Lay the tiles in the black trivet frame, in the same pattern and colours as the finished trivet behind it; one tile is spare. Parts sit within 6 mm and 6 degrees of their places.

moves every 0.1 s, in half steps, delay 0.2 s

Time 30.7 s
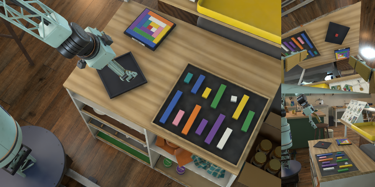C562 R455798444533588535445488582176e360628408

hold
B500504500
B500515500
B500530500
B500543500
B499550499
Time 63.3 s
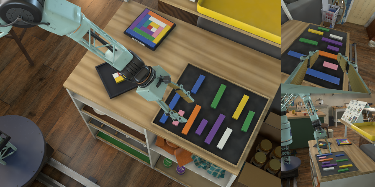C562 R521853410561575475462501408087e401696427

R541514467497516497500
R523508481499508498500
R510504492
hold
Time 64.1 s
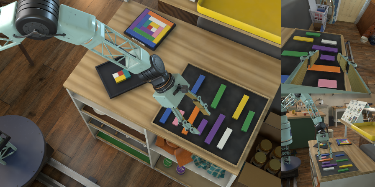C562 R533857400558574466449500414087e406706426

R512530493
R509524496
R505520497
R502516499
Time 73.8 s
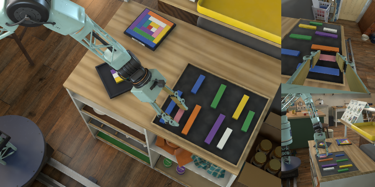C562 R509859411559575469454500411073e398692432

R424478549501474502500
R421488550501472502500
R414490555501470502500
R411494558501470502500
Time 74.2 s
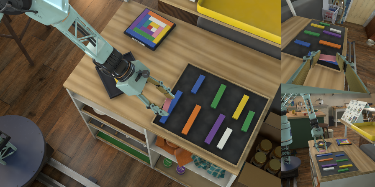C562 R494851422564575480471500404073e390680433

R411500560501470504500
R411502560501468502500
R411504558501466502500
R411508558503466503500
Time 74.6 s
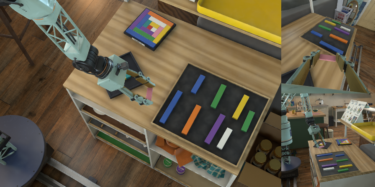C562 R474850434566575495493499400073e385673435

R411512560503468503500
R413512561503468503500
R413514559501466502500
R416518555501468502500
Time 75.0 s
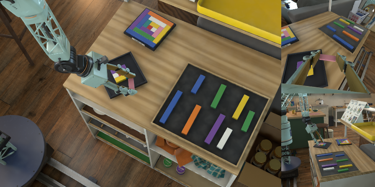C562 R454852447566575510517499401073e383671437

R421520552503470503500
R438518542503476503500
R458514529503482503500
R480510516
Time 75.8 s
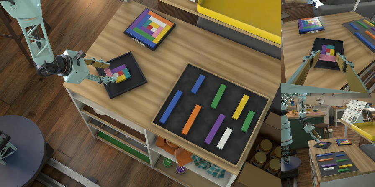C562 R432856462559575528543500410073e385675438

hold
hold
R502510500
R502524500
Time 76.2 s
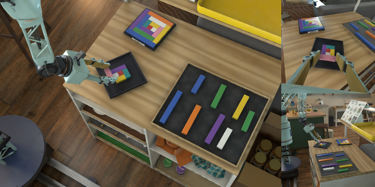C562 R432857462559575529543500410073e386675438

R501528502
R500522500
R500518500
R504516501
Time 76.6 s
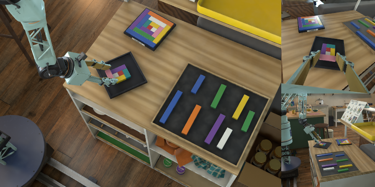C562 R433861462559575529543500410073e389680438

R503512503
R501508502
R502504500
hold
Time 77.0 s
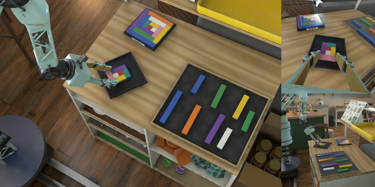C562 R433864462559575529543500410073e391683439

hold
hold
R500502500500500500510
R500502500500500500508
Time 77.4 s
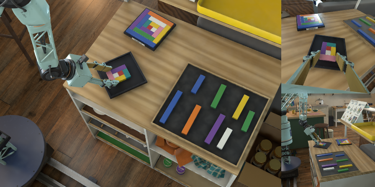C562 R433864462559575529543500410073e391683439

hold
hold
hold
R502486500
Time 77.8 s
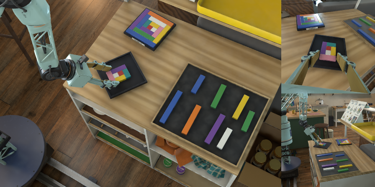C562 R433865462559575529543500410082e392683439

R505466497
R527456482500506500500
R559456463500512500530
R580466452500518500500
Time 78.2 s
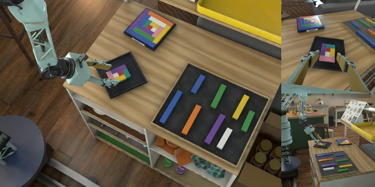C562 R436859460560575528542500409081e387677437

R588472446500520500500
R590482444498522500500
R593486443499524498500
R592490445499524498500
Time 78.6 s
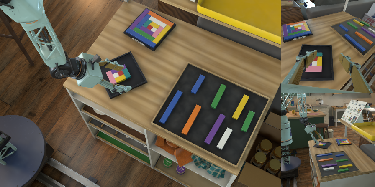C562 R455853449563575519529501404111e384672431

R593492443497524497500
R593494443497524497500
R592498445499524498500
R593500443499524498500
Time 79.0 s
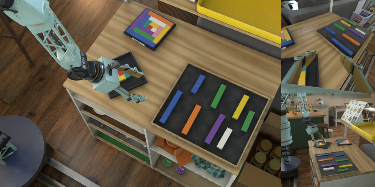C562 R475851437565575509513500401111e386674427

R590500444497524495500
R590500444497524495500
R592502445497524497500
R593504443499524498500
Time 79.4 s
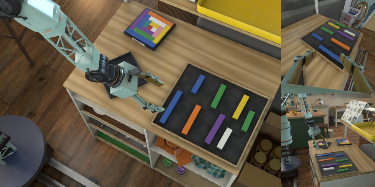C562 R495851424566575498496500400111e391680425

R590506444499524496500
R585508447497522495500
R576506453497520497500
R569506455497518495500
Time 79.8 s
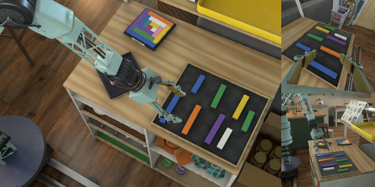C562 R516852412565575487479500402111e397689422

R564508458497516495500
R563508462497516497500
R563508462499516498500
R563508462499516498500
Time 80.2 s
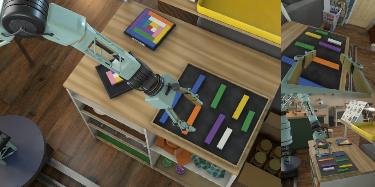C562 R530853403563575478468500405111e402699421

R561510462497516497500
R563510462497516497500
R568512457497516495500
R568514457499516496500
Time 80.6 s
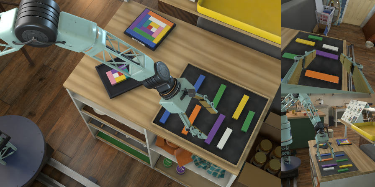C562 R544854395560574471456500410111e408710420

R556512465499514498500
R539510477497510497500
R519506488
hold
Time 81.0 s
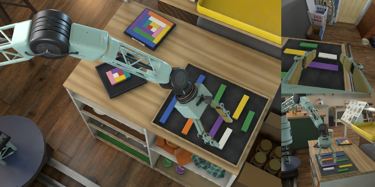C562 R556857387557574465448500415111e413723418

R500502498
hold
hold
hold
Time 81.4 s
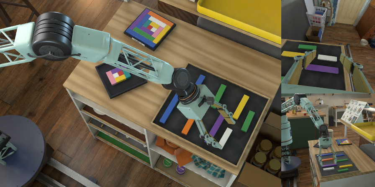C562 R557857387558573464447500415111e413724418

R505514497
R510526494
R512532493
R507526496
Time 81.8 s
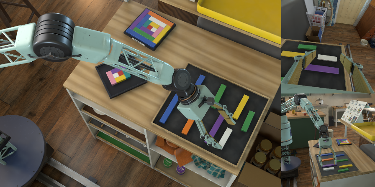C562 R558860386558573464447500415111e414728418

R505522497
R504516499
R502508499
hold
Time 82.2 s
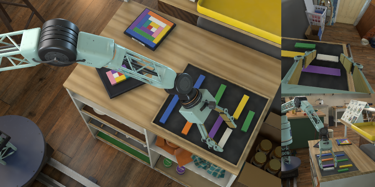C562 R559864385558573464447500415111e415732418

hold
hold
R500500502502500500482
hold
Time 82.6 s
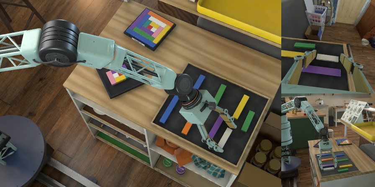C562 R559865385558573464447500415111e416733418

R500500500500500500500
hold
hold
hold
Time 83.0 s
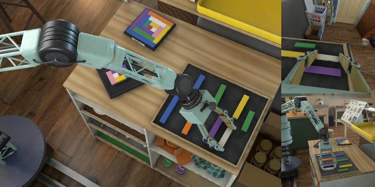C562 R559865385558573464447500415099e415733417

R500498500
R498482501500500500494
R490462506
R464450522500506500500
R436454540500510502500
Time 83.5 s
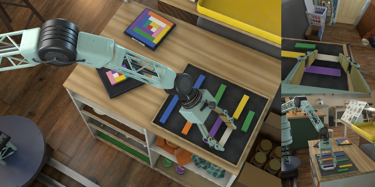C562 R559863386558573464447500415098e415731417

R419464552500514502500
R410476554499516504500
R408484555499516504500
R406488555499516506500
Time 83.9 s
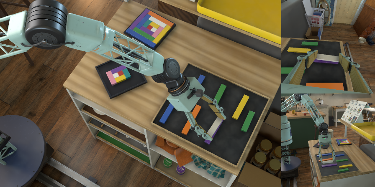C562 R542853396557572460441502419098e408711426

R406494555499516506500
R408496555499518504500
R408498555499518504500
R408498555499516506500
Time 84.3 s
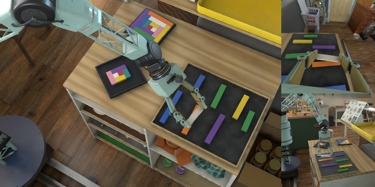C562 R522851409553572455433502426098e402700438

R407500557500516506500
R405502557501518504500
R406506555499518504500
R408506555499516504500
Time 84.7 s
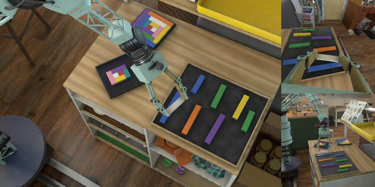C562 R502851421547573450426502433098e396693450

R407506557499516504500
R407508557499516504500
R407510557499516504500
R407510557499516504500
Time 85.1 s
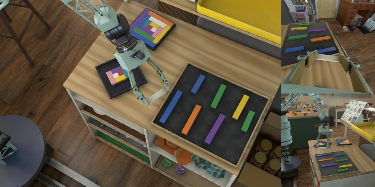C562 R482852434542572445420502441098e390689462

R407510557501516504500
R410514556501516504500
R415516553499516504500
R422516548499514504500
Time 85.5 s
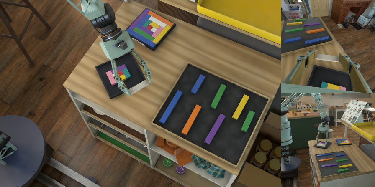C562 R464854445537573442415502448098e385687472

R442514535499512504500
R462510521501508504500
R481508510
hold
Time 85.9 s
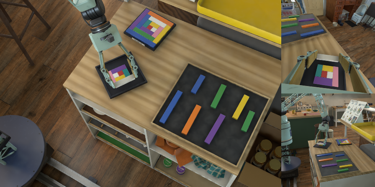C562 R449857455531572439410501456098e380687484

hold
R500500500500502500500
hold
R500502500
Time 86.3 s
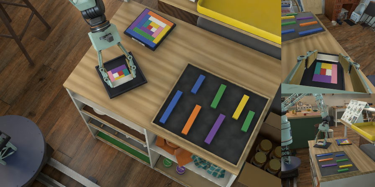C562 R448857455530573439410500457098e380688484

R498514501
R497526503
R499526504498500500500
R500520502
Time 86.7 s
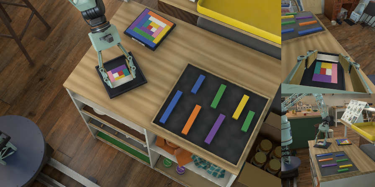C562 R448860455530573438410500457098e381690485

R500516502
R498514501
R497510503
R500508502
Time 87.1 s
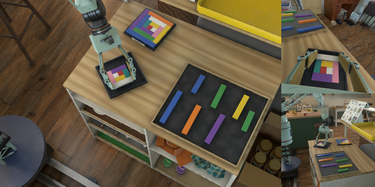C562 R447864456530573438410500457098e383694487

hold
hold
R500502500500500500510
R500502500500500500508
hold
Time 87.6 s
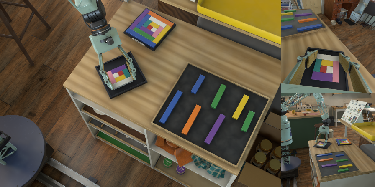C562 R447865456530573438410500457098e383694487

hold
R500496500
R500480500
R508464500500498500500
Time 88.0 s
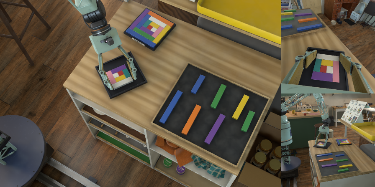C562 R447865456530573438410500457107e383694487

R535454499500494500500
R565454496500488500505
R586464495500484500500
R598474496500482500500
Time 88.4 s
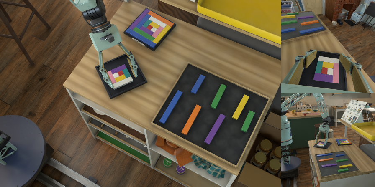C562 R453857456532573439411500454107e381688483

R602484495500480500500
R602490495500478498500
R602494495501476496500
R604498495501476496500
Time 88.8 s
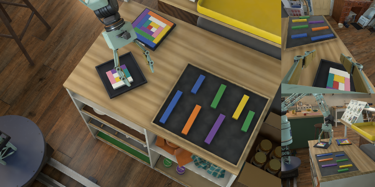C562 R471852455537573443417498444112e384689478

R604502495501478496500
R602506497503478497500
R602508495503476497500
R602510495501476494500
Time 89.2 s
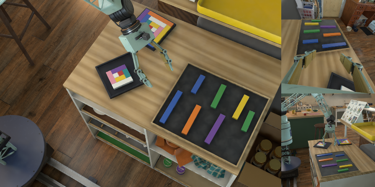C562 R497852454545574450428498431112e392696470

R604516495501476494500
R602520497501476496500
R594526495503478497500
R581532498503480495500
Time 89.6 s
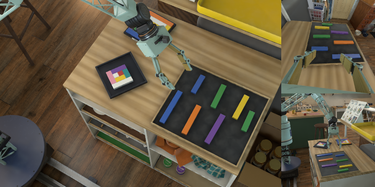C562 R519855453552574458439498421112e400706463

R556534498501484494500
R532532498501490494500
R513528499
R506522500501496496500
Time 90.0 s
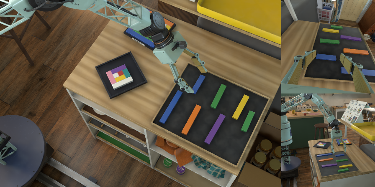C562 R534861452556575465449499414112e405716459

R502512500
hold
hold
hold
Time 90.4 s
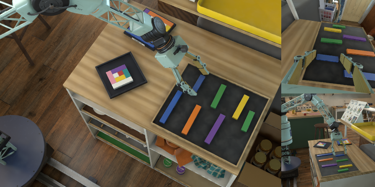C562 R535865451558574466450500413112e406718459

R500502500500500500481
hold
hold
hold
